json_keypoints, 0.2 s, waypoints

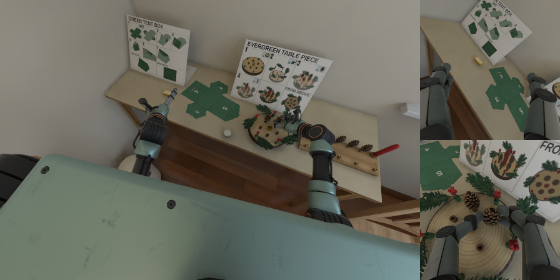R 635 -220 81, 65 42 -63, 57 -82 4, 24, tips 0 -19 145, 12 20 146, -12 23 146. L 514 330 211, 86 34 -38, 49 -73 47, 126, tips 0 75 145, 12 -74 147, -12 -74 147. Base. Camera 114 15 735, 45 11 -89, 24 -97 0
{"right": {"points": [556.4, -270.6, 156.6, 622.5, -202.1, 80.4, 647.3, -238.0, 82.1], "thumb": [0.0, -19.4, 145.1], "index": [11.5, 19.6, 145.6], "middle": [-11.5, 23.3, 146.5]}, "left": {"points": [410.6, 289.9, 256.4, 550.1, 276.7, 245.3, 478.1, 383.7, 176.5], "thumb": [0.0, 75.1, 145.4], "index": [11.5, -74.1, 146.5], "middle": [-11.5, -74.1, 146.5]}, "base": [0.0, 0.0, 0.000]}

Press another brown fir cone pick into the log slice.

{"right": {"points": [556.2, -270.5, 152.0, 626.7, -208.4, 76.2, 642.7, -231.5, 77.3], "thumb": [0.0, 11.1, 129.6], "index": [11.5, -4.7, 135.6], "middle": [-11.5, -4.9, 134.6]}, "left": {"points": [410.7, 289.9, 256.5, 550.1, 276.8, 245.2, 478.1, 383.7, 176.5]}}
